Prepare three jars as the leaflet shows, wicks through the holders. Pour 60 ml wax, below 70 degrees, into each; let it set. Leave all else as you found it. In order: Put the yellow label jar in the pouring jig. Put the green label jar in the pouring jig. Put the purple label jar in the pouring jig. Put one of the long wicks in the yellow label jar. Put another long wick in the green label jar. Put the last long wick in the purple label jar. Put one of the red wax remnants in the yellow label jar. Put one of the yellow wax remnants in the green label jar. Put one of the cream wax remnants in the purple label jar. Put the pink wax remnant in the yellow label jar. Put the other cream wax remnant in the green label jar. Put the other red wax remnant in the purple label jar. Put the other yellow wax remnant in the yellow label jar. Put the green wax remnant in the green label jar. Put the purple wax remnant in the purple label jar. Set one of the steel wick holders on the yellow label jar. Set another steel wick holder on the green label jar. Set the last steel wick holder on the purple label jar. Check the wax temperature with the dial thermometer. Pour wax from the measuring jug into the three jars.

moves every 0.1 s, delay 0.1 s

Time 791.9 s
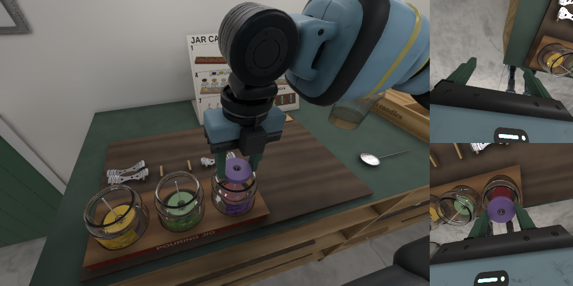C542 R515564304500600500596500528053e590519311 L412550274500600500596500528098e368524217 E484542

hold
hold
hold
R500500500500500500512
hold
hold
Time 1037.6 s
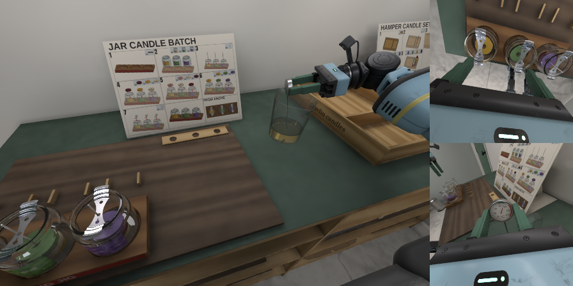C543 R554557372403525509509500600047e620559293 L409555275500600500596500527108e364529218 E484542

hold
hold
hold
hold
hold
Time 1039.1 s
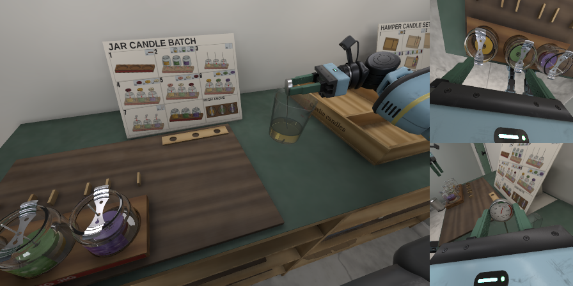C543 R554557372403525509509500600047e620559293 L409555275500600500596500527108e364529218 E484542

hold
hold
hold
hold
hold
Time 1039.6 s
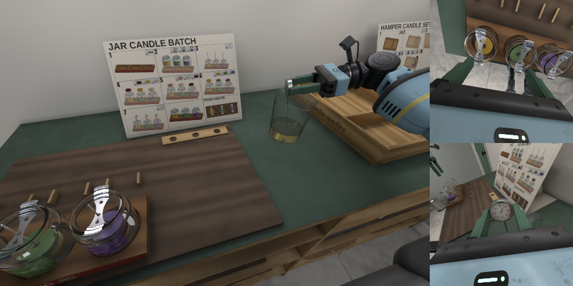C543 R554557372403525509509500600047e620559293 L409555275500600500596500527108e364529218 E484542

hold
hold
hold
hold
hold
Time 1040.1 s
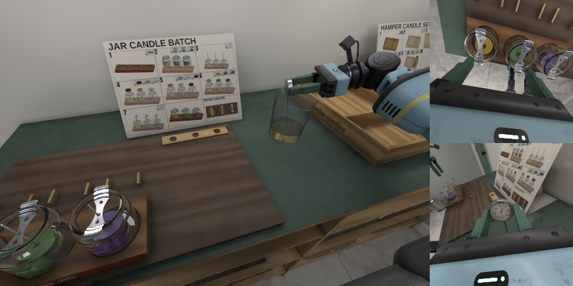C543 R554557372403525509509500600047e620559293 L409555275500600500596500527108e364529218 E484542

hold
hold
hold
hold
hold
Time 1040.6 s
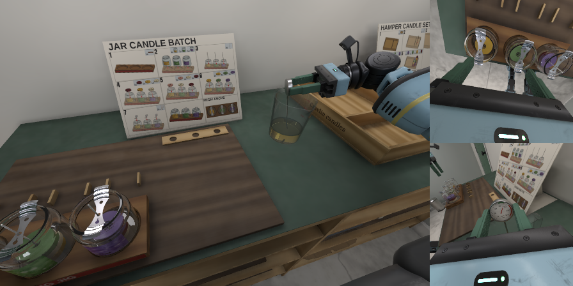C543 R554557372403525509509500600047e620559293 L409555275500600500596500527108e364529218 E484542

hold
hold
hold
hold
hold
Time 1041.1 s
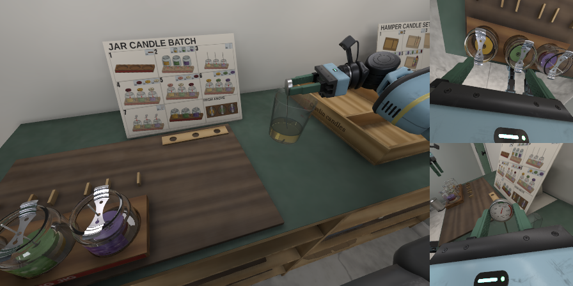C543 R554557372403525509509500600047e620559293 L409555275500600500596500527108e364529218 E484542

hold
hold
hold
hold
hold
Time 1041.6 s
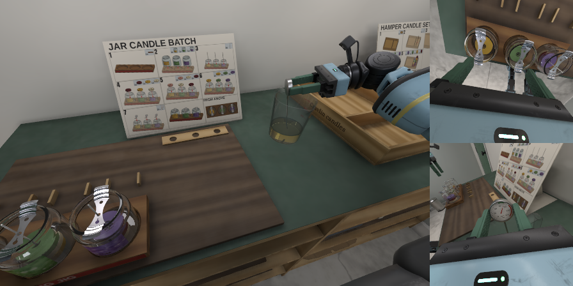C543 R554557372403525509509500600047e620559293 L409555275500600500596500527108e364529218 E484542

hold
hold
hold
hold
hold
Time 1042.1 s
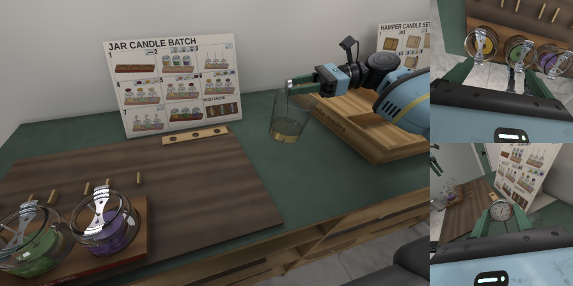C543 R554557372403525509509500600047e620559293 L409555275500600500596500527108e364529218 E484542

hold
hold
hold
hold
hold
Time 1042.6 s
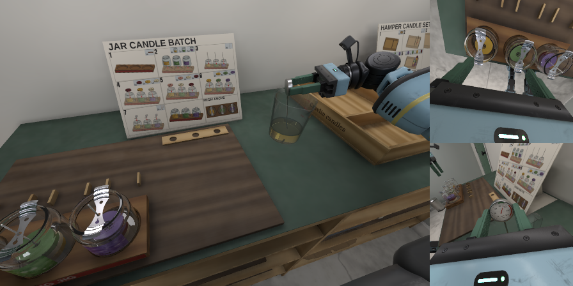C543 R554557372403525509509500600047e620559293 L409555275500600500596500527108e364529218 E484542

hold
hold
hold
hold
hold
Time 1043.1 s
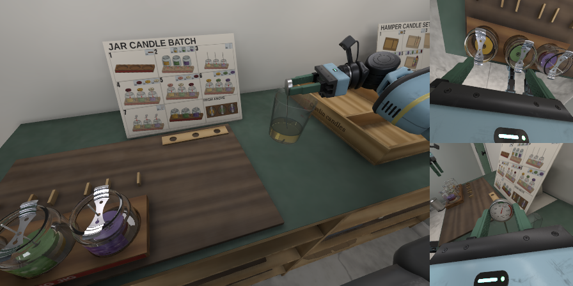C543 R554557372403525509509500600047e620559293 L409555275500600500596500527108e364529218 E484542

hold
hold
hold
hold
hold
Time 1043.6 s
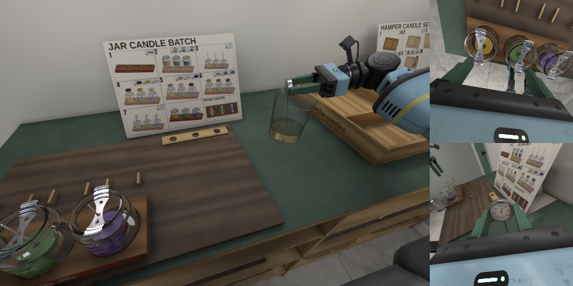C543 R554557372403525509509500600047e620559293 L409555275500600500596500527108e364529218 E484542

hold
hold
hold
hold
hold
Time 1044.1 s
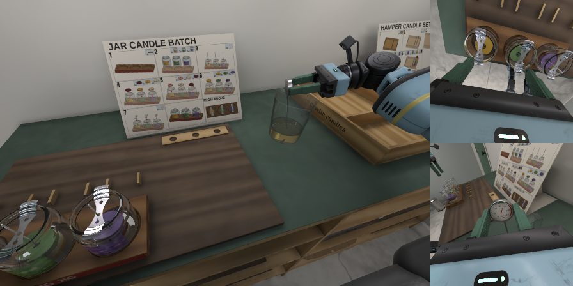C543 R554557372403525509509500600047e620559293 L409555275500600500596500527108e364529218 E484542

hold
hold
hold
hold
hold
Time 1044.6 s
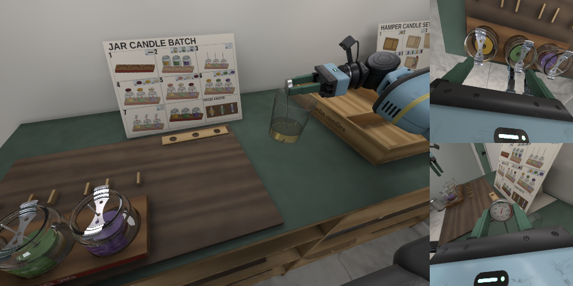C543 R554557372403525509509500600047e620559293 L409555275500600500596500527108e364529218 E484542

hold
hold
hold
hold
hold
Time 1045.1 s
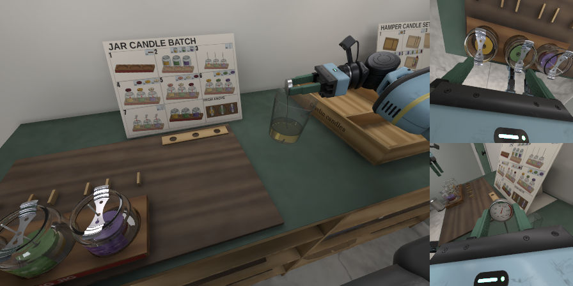C543 R554557372403525509509500600047e620559293 L409555275500600500596500527108e364529218 E484542

hold
hold
hold
hold
hold
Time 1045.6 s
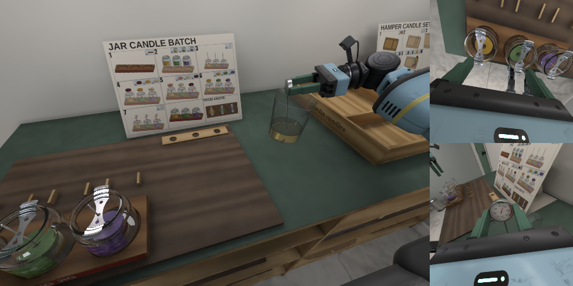C543 R554557372403525509509500600047e620559293 L409555275500600500596500527108e364529218 E484542

hold
hold
hold
hold
hold
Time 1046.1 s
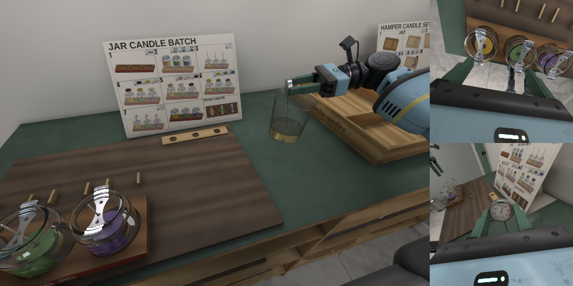C543 R554557372403525509509500600047e620559293 L409555275500600500596500527108e364529218 E484542

hold
hold
hold
hold
hold
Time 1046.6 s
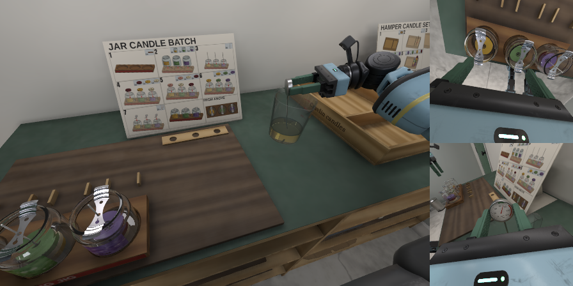C543 R554557372403525509509500600047e620559293 L409555275500600500596500527108e364529218 E484542

hold
hold
hold
hold
hold
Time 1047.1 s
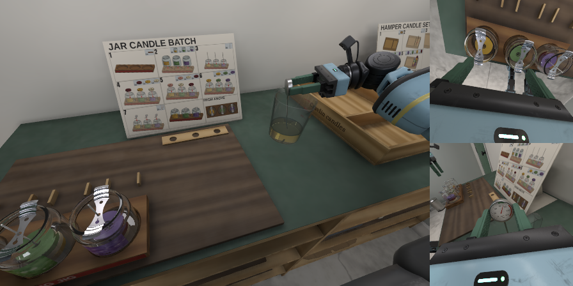C543 R554557372403525509509500600047e620559293 L409555275500600500596500527108e364529218 E484542

hold
hold
hold
hold
hold
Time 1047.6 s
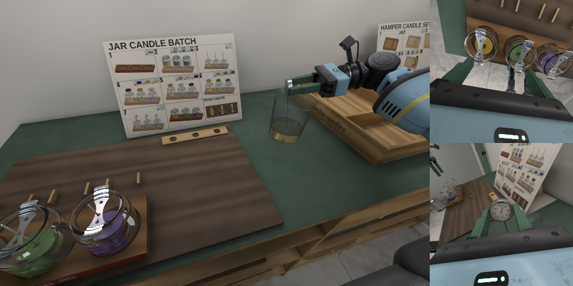C543 R554557372403525509509500600047e620559293 L409555275500600500596500527108e364529218 E484542

hold
hold
hold
hold
hold
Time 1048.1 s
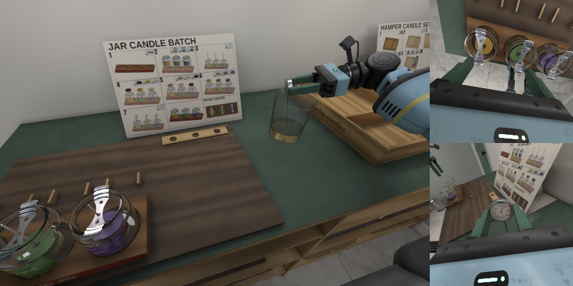C543 R554557372403525509509500600047e620559293 L409555275500600500596500527108e364529218 E484542

hold
hold
hold
hold
hold
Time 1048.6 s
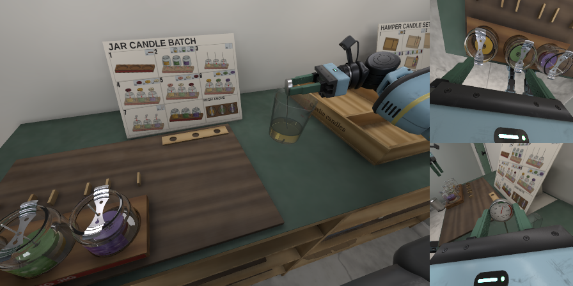C543 R554557372403525509509500600047e620559293 L409555275500600500596500527108e364529218 E484542

hold
hold
hold
hold
hold
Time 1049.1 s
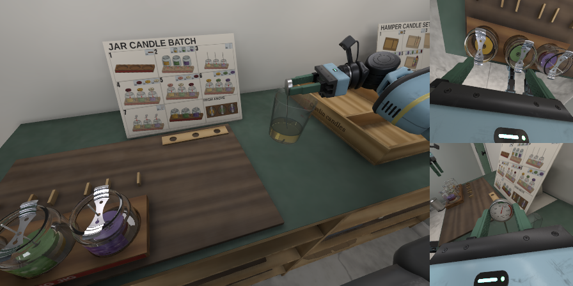C543 R554557372403525509509500600047e620559293 L409555275500600500596500527108e364529218 E484542

hold
hold
hold
hold
hold
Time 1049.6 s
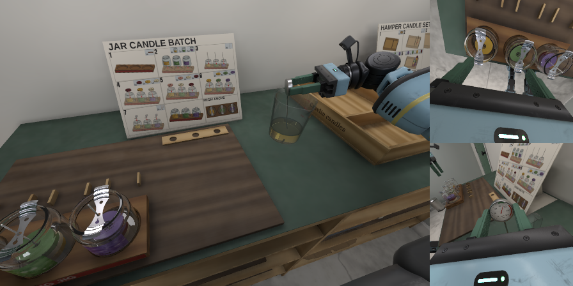C543 R554557372403525509509500600047e620559293 L409555275500600500596500527108e364529218 E484542

hold
hold
hold
hold
hold
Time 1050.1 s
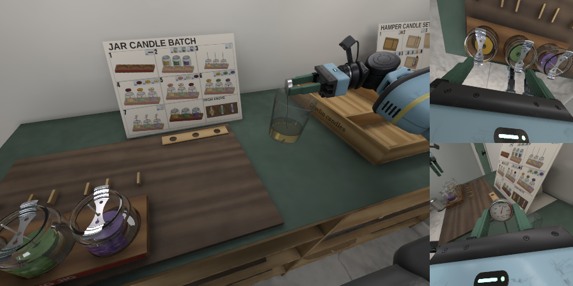C543 R554557372403525509509500600047e620559293 L409555275500600500596500527108e364529218 E484542

hold
hold
hold
hold
hold
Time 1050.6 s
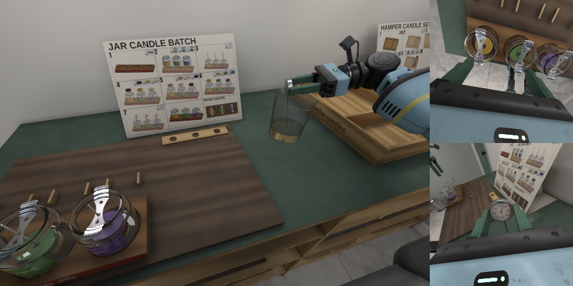C543 R554557372403525509509500600047e620559293 L409555275500600500596500527108e364529218 E484542

hold
hold
hold
hold
hold
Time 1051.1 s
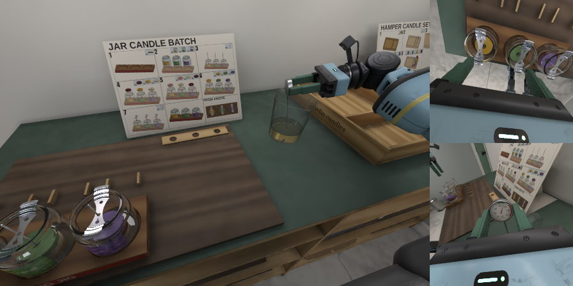C543 R554557372403525509509500600047e620559293 L409555275500600500596500527108e364529218 E484542

hold
hold
hold
hold
hold
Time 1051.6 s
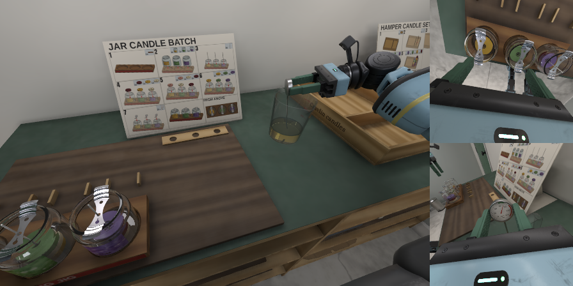C543 R554557372403525509509500600047e620559293 L409555275500600500596500527108e364529218 E484542

hold
hold
hold
hold
hold
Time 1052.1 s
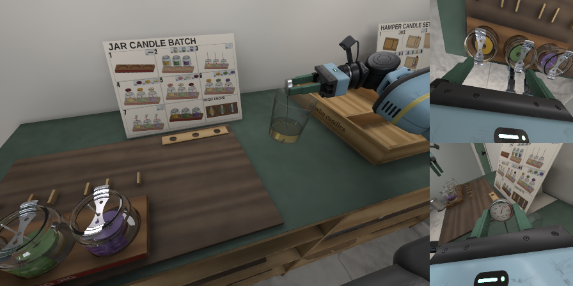C543 R554557372403525509509500600047e620559293 L409555275500600500596500527108e364529218 E484542

hold
hold
hold
hold
hold
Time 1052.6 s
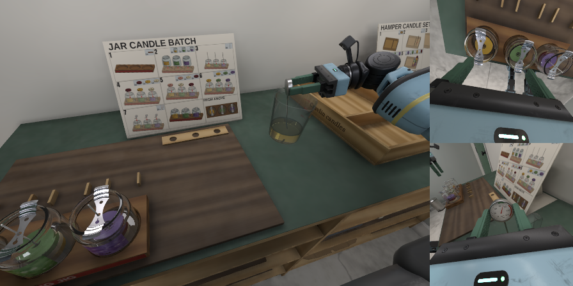C543 R554557372403525509509500600047e620559293 L409555275500600500596500527108e364529218 E484542

hold
hold
hold
hold
hold
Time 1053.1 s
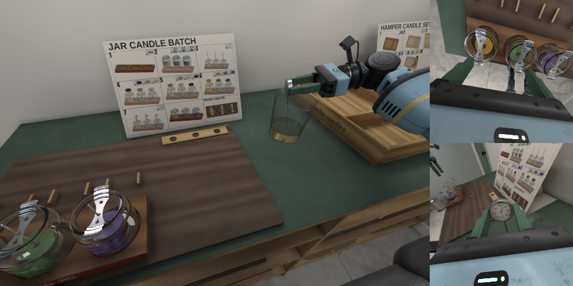C543 R554557372403525509509500600047e620559293 L409555275500600500596500527108e364529218 E484542

hold
hold
hold
hold
hold
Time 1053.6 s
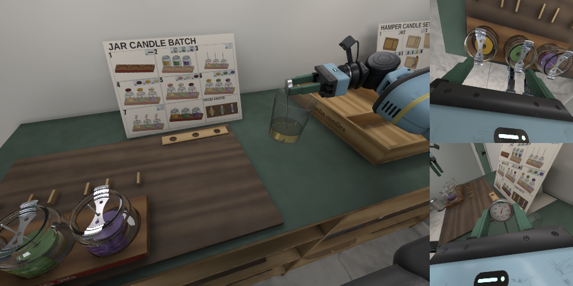C543 R554557372403525509509500600047e620559293 L409555275500600500596500527108e364529218 E484542

hold
hold
hold
hold
hold
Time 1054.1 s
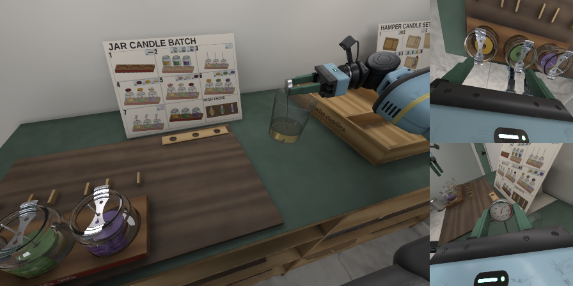C543 R554557372403525509509500600047e620559293 L409555275500600500596500527108e364529218 E484542

hold
hold
hold
hold
hold
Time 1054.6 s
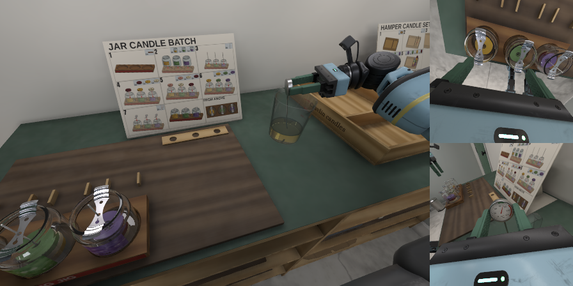C543 R554557372403525509509500600047e620559293 L409555275500600500596500527108e364529218 E484542

hold
hold
hold
hold
hold
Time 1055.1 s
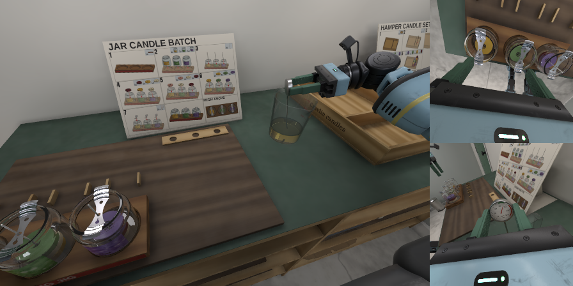C543 R554557372403525509509500600047e620559293 L409555275500600500596500527108e364529218 E484542

hold
hold
hold
hold
hold
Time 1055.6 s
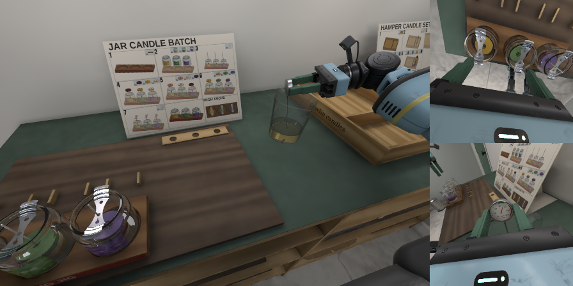C543 R554557372403525509509500600047e620559293 L409555275500600500596500527108e364529218 E484542

hold
hold
hold
hold
hold
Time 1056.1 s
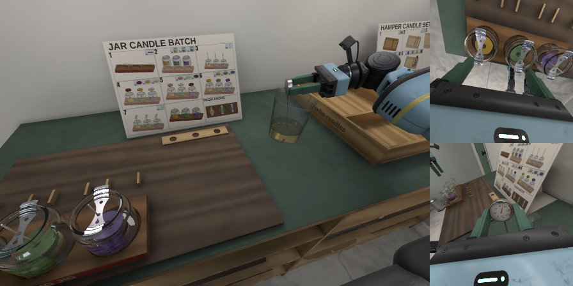C543 R554557372403525509509500600047e620559293 L409555275500600500596500527108e364529218 E484542

hold
hold
hold
hold
hold
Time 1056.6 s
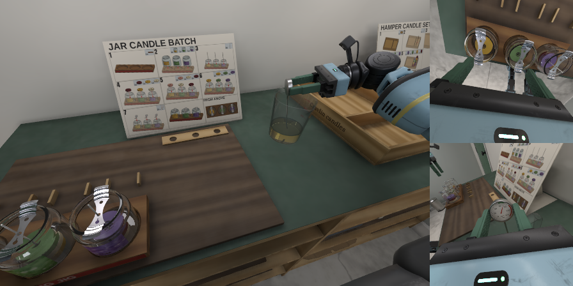C543 R554557372403525509509500600047e620559293 L409555275500600500596500527108e364529218 E484542

hold
hold
hold
hold
hold
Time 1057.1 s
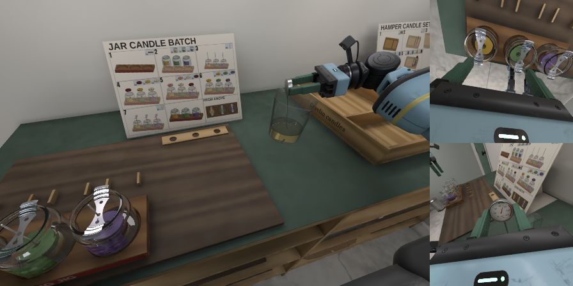C543 R554557372403525509509500600047e620559293 L409555275500600500596500527108e364529218 E484542

hold
hold
hold
hold
hold
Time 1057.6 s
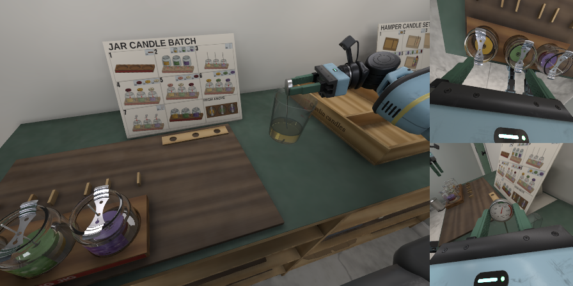C543 R554557372403525509509500600047e620559293 L409555275500600500596500527108e364529218 E484542

hold
hold
hold
hold
hold
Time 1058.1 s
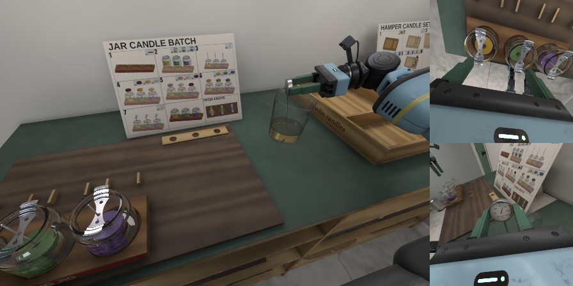C543 R554557372403525509509500600047e620559293 L409555275500600500596500527108e364529218 E484542

hold
hold
hold
hold
hold
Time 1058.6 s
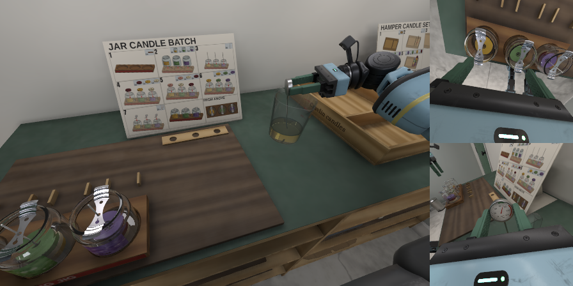C543 R554557372403525509509500600047e620559293 L409555275500600500596500527108e364529218 E484542

hold
hold
hold
hold
hold
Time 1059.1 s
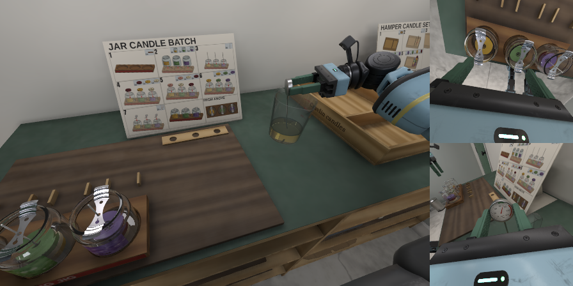C543 R554557372403525509509500600047e620559293 L409555275500600500596500527108e364529218 E484542

hold
hold
hold
hold
hold
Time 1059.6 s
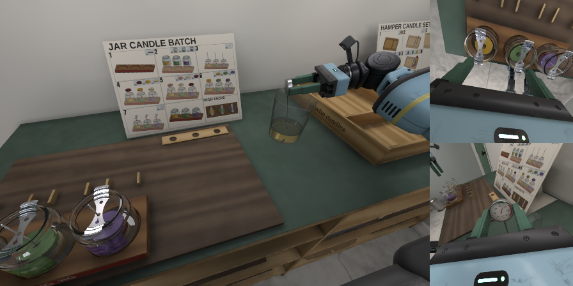C543 R554557372403525509509500600047e620559293 L409555275500600500596500527108e364529218 E484542

hold
hold
hold
hold
hold
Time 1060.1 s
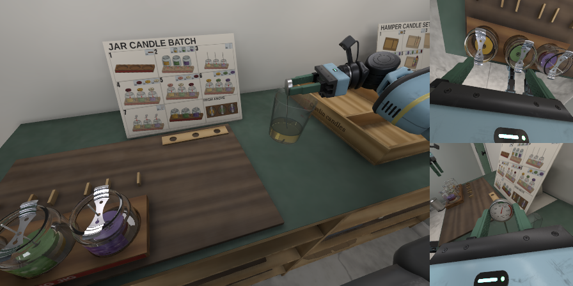C543 R554557372403525509509500600047e620559293 L409555275500600500596500527108e364529218 E484542

hold
hold
hold
hold
hold
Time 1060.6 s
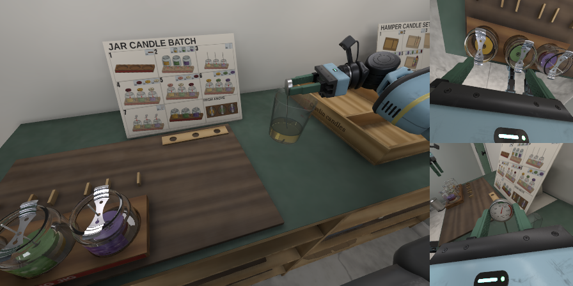C543 R554557372403525509509500600047e620559293 L409555275500600500596500527108e364529218 E484542

hold
hold
hold
hold
hold
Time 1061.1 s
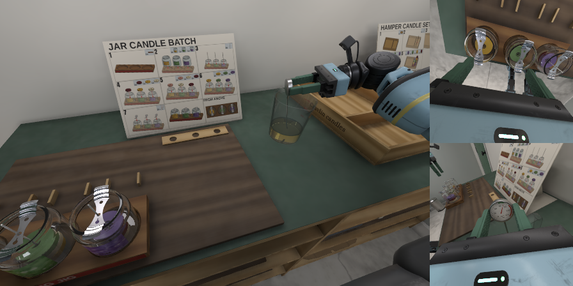C543 R554557372403525509509500600047e620559293 L409555275500600500596500527108e364529218 E484542

hold
hold
hold
hold
hold
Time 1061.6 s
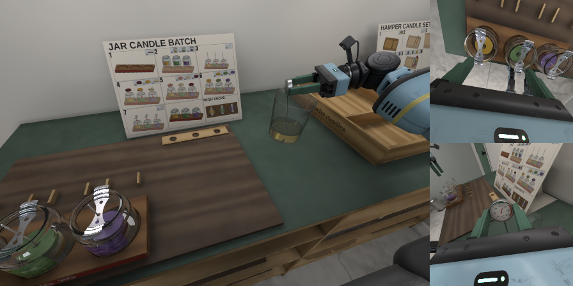C543 R554557372403525509509500600047e620559293 L409555275500600500596500527108e364529218 E484542

hold
hold
hold
hold
hold
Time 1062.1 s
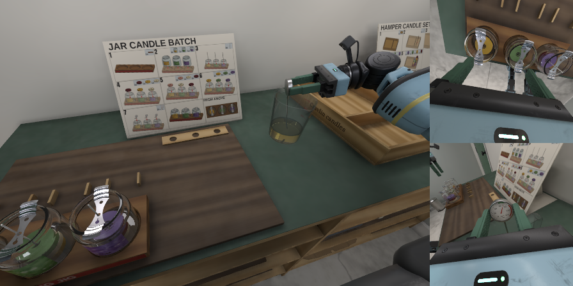C543 R554557372403525509509500600047e620559293 L409555275500600500596500527108e364529218 E484542

hold
hold
hold
hold
hold
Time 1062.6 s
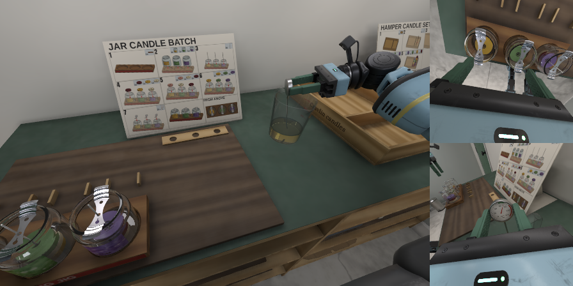C543 R554557372403525509509500600047e620559293 L409555275500600500596500527108e364529218 E484542

hold
hold
hold
hold
hold
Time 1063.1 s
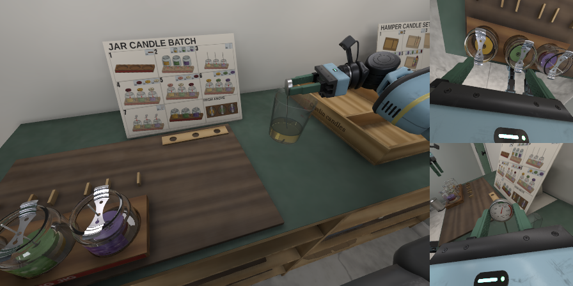C543 R554557372403525509509500600047e620559293 L409555275500600500596500527108e364529218 E484542

hold
hold
hold
hold
hold
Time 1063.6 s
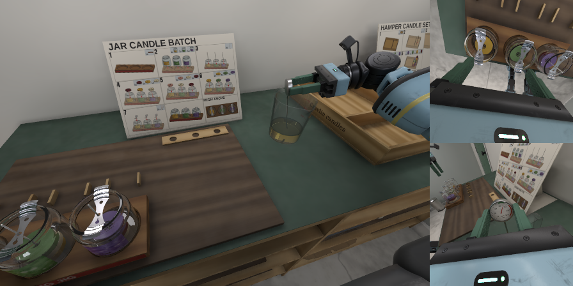C543 R554557372403525509509500600047e620559293 L409555275500600500596500527108e364529218 E484542

hold
hold
hold
hold
hold
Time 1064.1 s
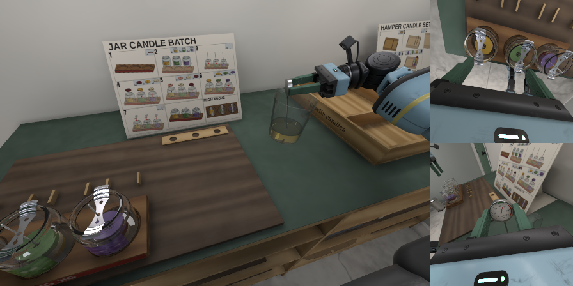C543 R554557372403525509509500600047e620559293 L409555275500600500596500527108e364529218 E484542

hold
hold
hold
hold
hold
